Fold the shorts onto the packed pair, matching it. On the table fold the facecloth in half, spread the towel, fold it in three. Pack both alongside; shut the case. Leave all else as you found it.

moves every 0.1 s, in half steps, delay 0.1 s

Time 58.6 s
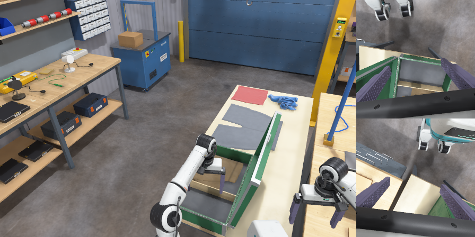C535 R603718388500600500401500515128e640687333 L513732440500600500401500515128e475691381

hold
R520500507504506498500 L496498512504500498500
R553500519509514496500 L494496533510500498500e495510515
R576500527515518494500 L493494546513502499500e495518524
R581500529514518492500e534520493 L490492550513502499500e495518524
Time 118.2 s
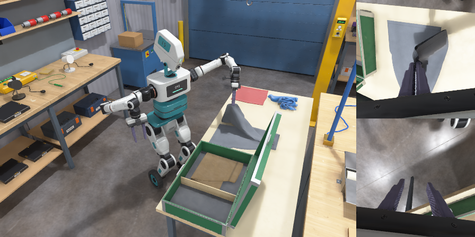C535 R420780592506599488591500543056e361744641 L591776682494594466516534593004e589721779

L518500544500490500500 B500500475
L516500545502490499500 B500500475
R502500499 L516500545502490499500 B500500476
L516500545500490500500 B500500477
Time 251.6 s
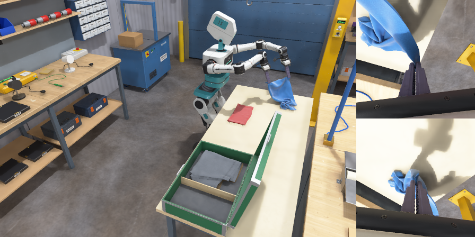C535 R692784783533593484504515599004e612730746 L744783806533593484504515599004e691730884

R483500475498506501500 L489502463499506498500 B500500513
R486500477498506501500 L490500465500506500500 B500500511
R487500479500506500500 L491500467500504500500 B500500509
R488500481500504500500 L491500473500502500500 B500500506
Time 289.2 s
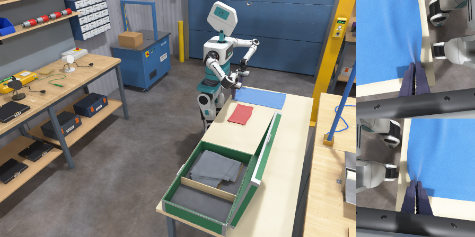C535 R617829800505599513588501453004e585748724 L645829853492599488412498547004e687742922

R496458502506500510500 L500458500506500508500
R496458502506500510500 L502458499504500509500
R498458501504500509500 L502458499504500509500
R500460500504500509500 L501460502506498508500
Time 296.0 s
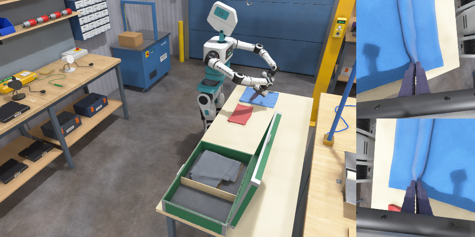C535 R655826782461585537575552460004e611749741 L683826834448585512425448541004e689744891

hold
hold
L500502500
R502500499 L502504499
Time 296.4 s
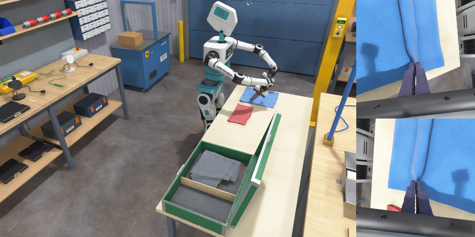C535 R655827782461584537575552460004e611749742 L683827834448584512425448540004e689745890

R501502497
hold
hold
R500500500
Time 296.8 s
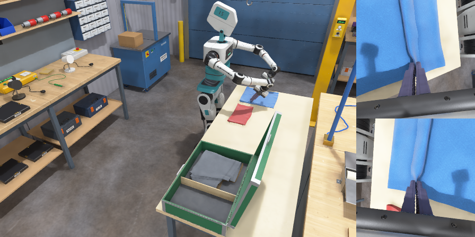C535 R656827781461584537575552460004e611749742 L683827834448584512425448541004e689745890

hold
R503500501501500502512 L502502499501500502512
R504500500 L504502498502500504500
R510500498500500500526 L507500497501500502526
R515498494497500497500 L515496494498500496500
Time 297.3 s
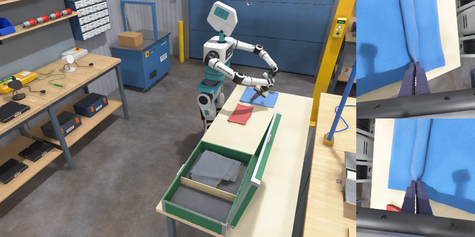C535 R656827781461584537575553460011e612749743 L684827833447584512426447540011e689745889

R520492490494500492516 L521492487495500489516
R527488487493500488500 L528490484492500486500
R531484485491500484500 L530484483491500484500
R527480487491500484500 L527478487491500484500
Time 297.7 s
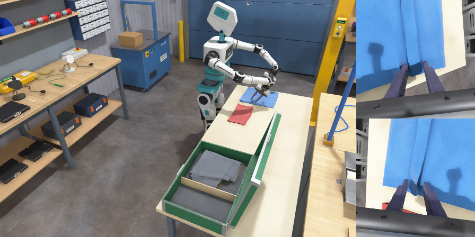C535 R661825779467588533578546457038e612747743 L689826831453588509422454542038e689743889

R523476486493500483500 L524474490491500484500
R521474487493500483500 L523474488491500484500
R524472486491500484503 L525474487492500486503e505470513
R528472484493500488500 L530472488493500488500e504472509
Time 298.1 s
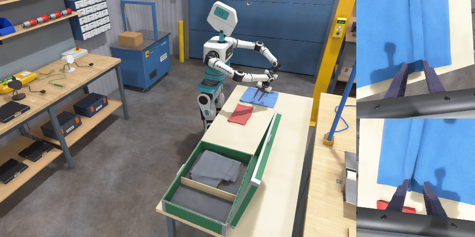C535 R666820776478594527583533455038e610743739 L694820828465593503417467545038e691738893

R530470483494500490500e503470497 L533470486493500488500
R532468483494500490500e504472498 L533470486495500487500
R533468484495500487500 L533468484495500489500
R533470484495500487500 L533468484494500490500
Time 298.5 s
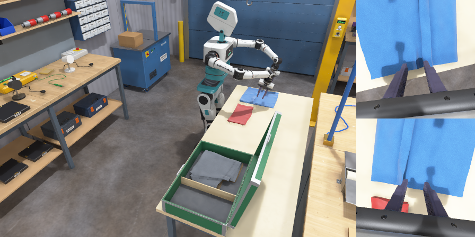C535 R673813772486597522586523454041e610737738 L701814825474596499414477546041e691733894

R534468482494500490500 L535468485494500490500
R532468483494500490500 L535468485493500488500
R533468484495500489500 L534468484495500487500
R532468483495500487500 L533470486495500489500
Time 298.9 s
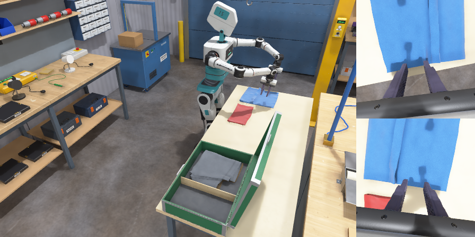C535 R680806768495598518587513453041e611733738 L709806822482598494413487547041e692729894

R524476486494500492500 L526476489496500491500
R512490493 L511488495
hold
hold
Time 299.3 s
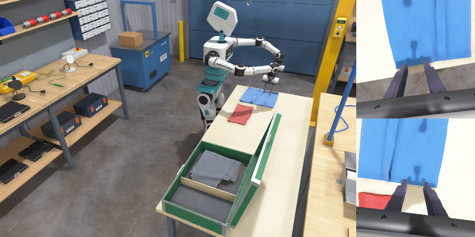C535 R684802766499599515588508453041e612731738 L713802820487599492412492547041e692726894

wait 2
R498500501
hold
R498500501 L498498501
hold
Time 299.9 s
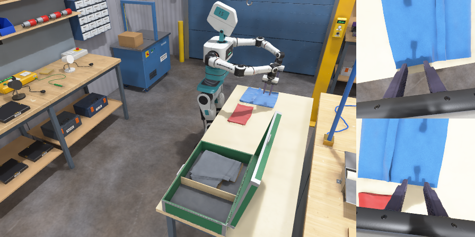C535 R684802766499599515588508453041e612731738 L713802820487599492412492547041e692726894

L500500500
hold
R497502503499500498500 L496502502
R480510515 L479510507498500501500
R463518526501500497500 L460518514497500499500
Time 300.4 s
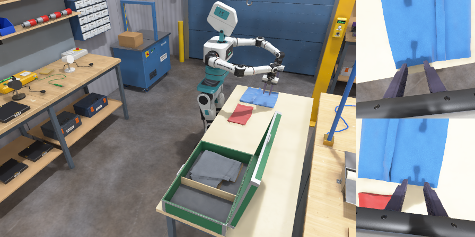C535 R684802766500599515588507453041e611731738 L713802820487599492412492547041e692726894

R456522529500500496500 L451522518497500497500
R454522530 L449522517
R453522532501500497500 L450522516497500499500
R455522532501500497500 L450522516
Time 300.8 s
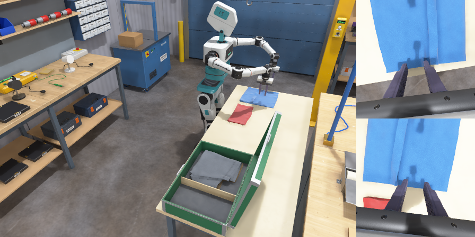C535 R675807772502599515588505453041e605733732 L703807823488599490412495547041e692728902

R455524532501500497500 L451522518497500499500
R455524532501500497500 L451522518497500499500
R455522532 L449524517497500499500
R455522532501500497500 L449524517
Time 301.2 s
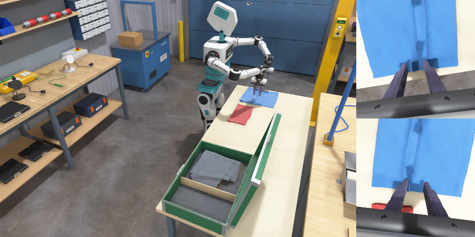C535 R665812780505599515588503452041e599735729 L692812827490599487412497548041e691729909

R455524532 L451522518497500499500e497502519
R452524531499498498500 L452522515
R454522530499498498500 L450522516497500499500
R457524531501500497500e486508493 L451524518
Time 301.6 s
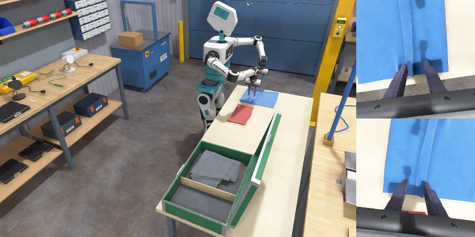C535 R655817786507599515588501453041e595737727 L681817831491599486412499547041e691730913

R465530525 L462530513498500501500
R475538517 L474538511
R479542513 L478540509
R481540512 L482538508
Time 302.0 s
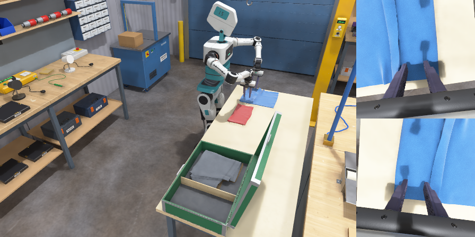C535 R647824792509598515588500453041e593741726 L673823834491598484412500547041e690734915

R492526506 L492526501
R506512498 L505514496
R507504497500500500497
R504502498500500500496 L504502498500500500497
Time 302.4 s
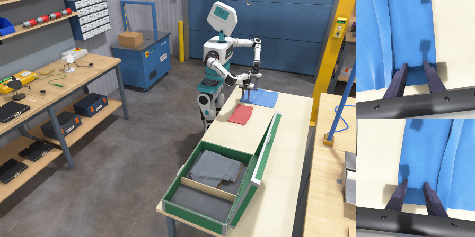C535 R646829793508598515588500453041e593744727 L671829835491598484412499547041e690737914

R502502499500500500509
L500500500
R500500500
hold
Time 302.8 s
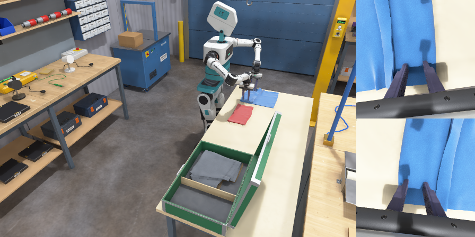C535 R646830793508598515588500453039e593744727 L672829834491598484412499547038e690737914

hold
hold
R507502495 L507500497
R514502492 L515500494500500500503
R518500491 L518500491
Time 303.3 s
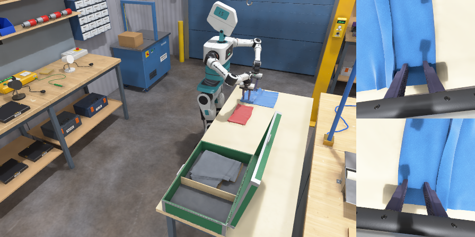C535 R647830792508598515588500453040e594744727 L672829834491598484412499547038e690737914

R518500491 L518502491
R518500491 L518500491
R518500491 L518500491499500498503
R518502491 L518500491499500498497
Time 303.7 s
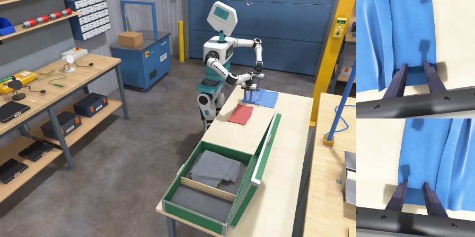C535 R651830790508598516588500453040e595744728 L676829832491598485412499547041e690737913

R518502491 L518500491
R518500491 L518500491
R518500491 L518502492
R518500491 L518502492
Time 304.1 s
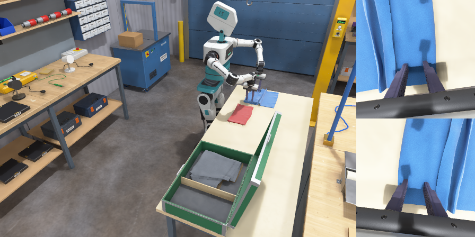C535 R654830788508598516588500453040e596744728 L680829830492598484412500547038e690737911

R516500491 L518500492e502492490
R516500491 L518500491
R518502491 L518500491500500500503
R517502489 L516502491
